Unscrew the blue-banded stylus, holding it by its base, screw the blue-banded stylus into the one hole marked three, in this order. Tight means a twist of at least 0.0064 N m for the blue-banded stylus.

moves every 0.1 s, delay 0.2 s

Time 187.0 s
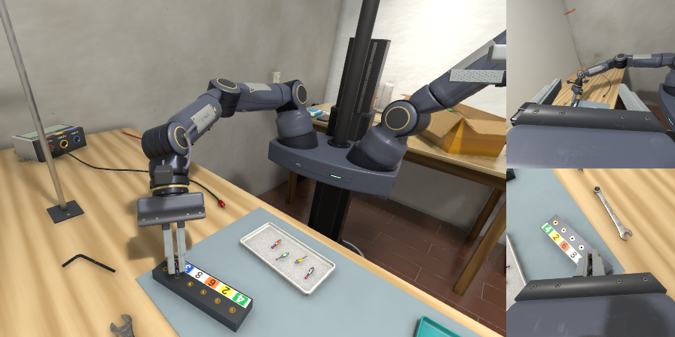C527 R475591330513576437402499479006e481535444 L583503356405507530530532590110e661481412

R500500501500534499500
R500500502500535499500
R499500502500536498500
R499499502500537499500
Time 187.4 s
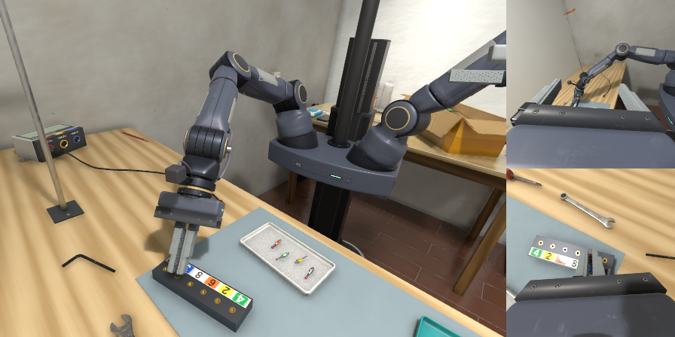C527 R475591330483576437403499524007e487522442 L583503356405507530530532590110e662481412

R499499502500538500500
R498499502500538499500
R499499502500533499500
R499499502499527500500
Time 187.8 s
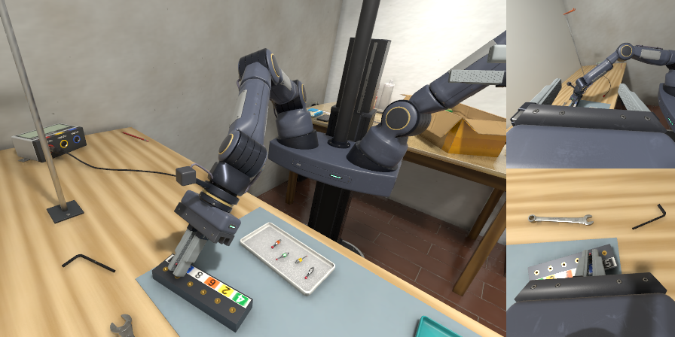C527 R474591330453576456431499573006e507518431 L583504356405507530530532590110e661481412

R499499502499517500500
R500499502
hold
hold
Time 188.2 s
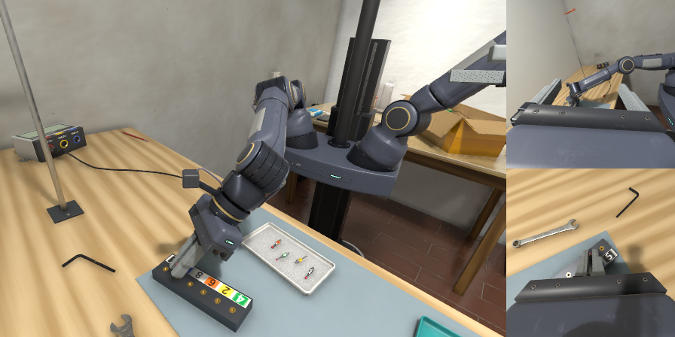C527 R474591330441576473459500591006e518533423 L583503356405507530530532590110e661481412

R500499502500500500510
R500499502500501500508
hold
hold
hold
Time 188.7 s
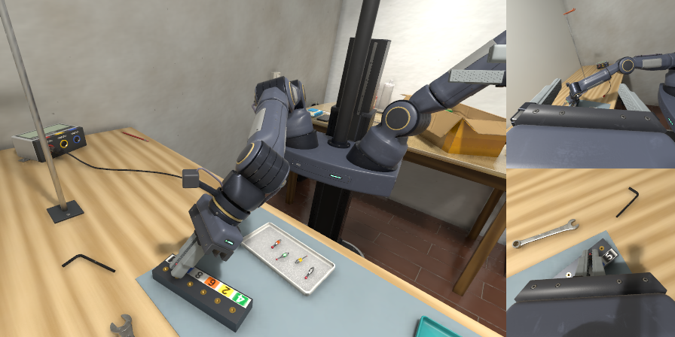C527 R474591330441576474459500591006e518533423 L583503356405507530530532590110e661481412

hold
R500500502500498500500
R499500501500490500500
R499499501500480500500
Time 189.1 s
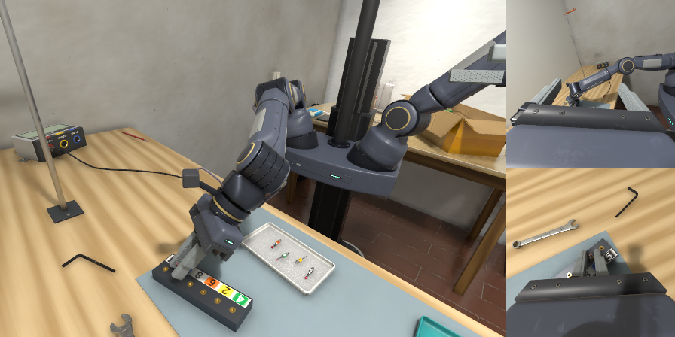C527 R474591330441576474459500591014e518533423 L583503356405507530530532590110e661481412

R500498501500472500500e474464518
R501499501500462499500
R502500501500458499500
R501499501500460499500
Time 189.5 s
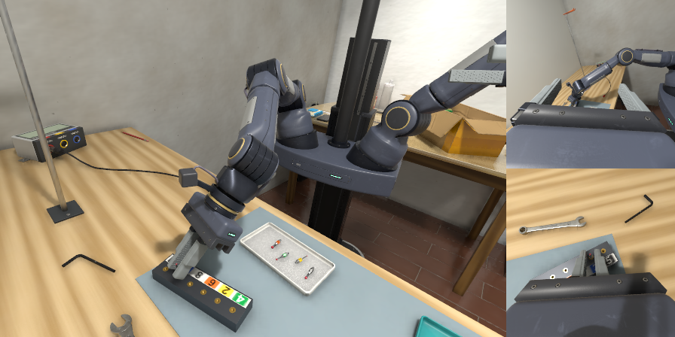C527 R474591330453577456430499572014e506518431 L583503356405507530530532590110e661481412

R502499501500462500500
R501499501499463500500
R500499501499465499500
R499498501499466499500
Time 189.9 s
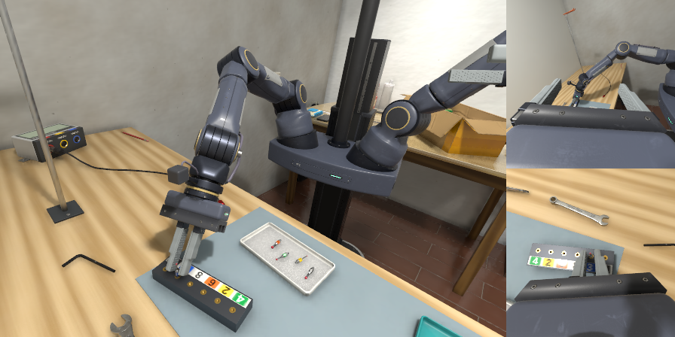C527 R475591330482577439404499527014e490520440 L583503356405507530530532590110e661481412

R500499501500469499500
R500500501500472500500
R501500502499478500500
hold
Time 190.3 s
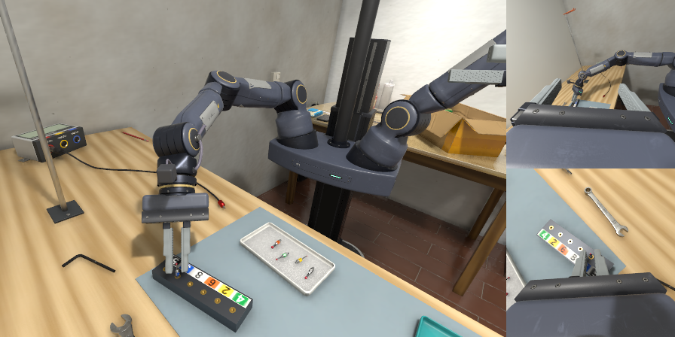C527 R475591330515577438403500477014e481536443 L583503356405507530530532590110e662481412

R500500502500497500496
hold
hold
R501499502500500500497
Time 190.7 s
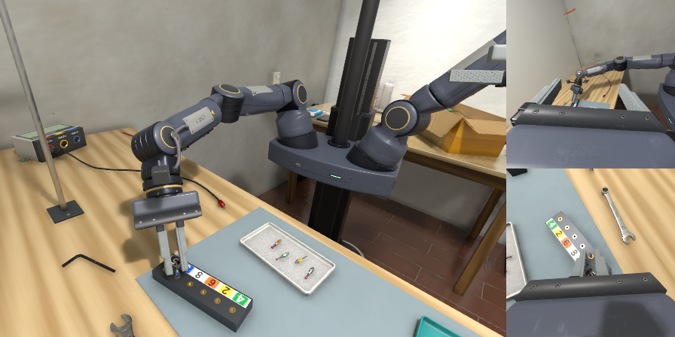C527 R475591330527576441409500458014e485542438 L583503356405507530530532590110e661481412

hold
hold
R500499501500505500500
R500499501500516500497
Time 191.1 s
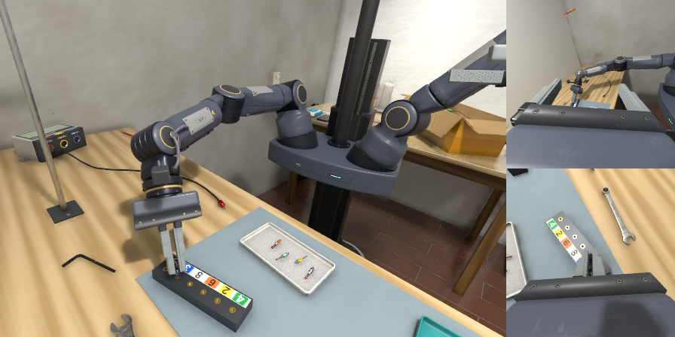C527 R475591330527576442409500458007e485542438 L583503356405507530530532590110e661481412

R499499501500525500500
R499499501500531500500e498464509
R499499501500533500506
R500500501500533499500
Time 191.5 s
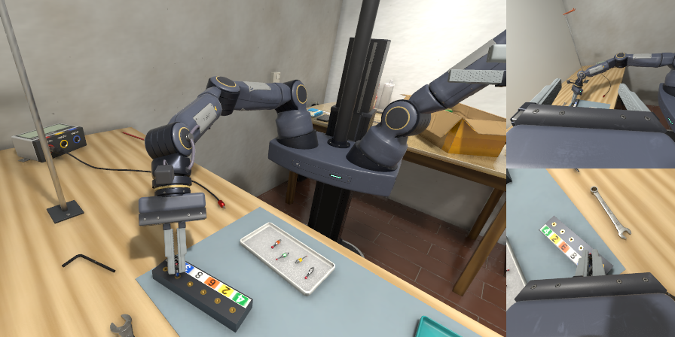C527 R475591330513577437402500479006e481536443 L583503356405507530530532590110e661481412

R500500502500534499500
R499500502500536499500
R499500502500538499500
R499499502500539499500
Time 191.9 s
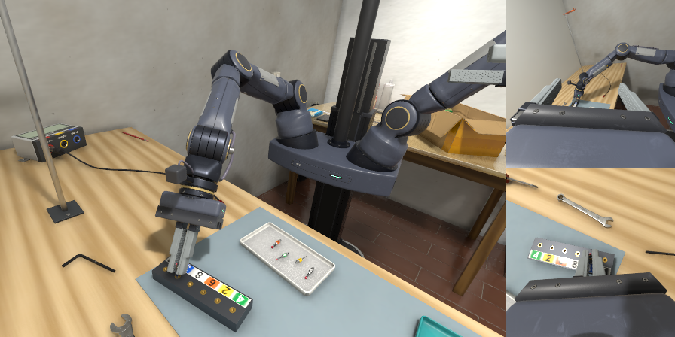C527 R474591330481576438404499529006e491519440 L583503356405507530530532590110e662481412

R499499502500539500500
R499499502500534500500
R499499502499528500500
R499499502499517499500
